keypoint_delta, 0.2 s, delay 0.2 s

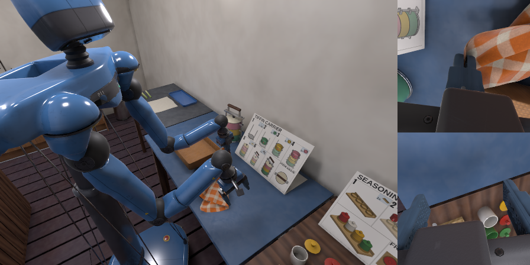R 117 711 562, 30 95 9, 82 -30 49, 94. L 125 806 972, 18 98 11, -84 21 -50, 2. Base. Camera 1749, -4 57 82, 100 6 0

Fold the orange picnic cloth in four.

R501499501500501501500501501 L518574509521495513513494508 B500500500
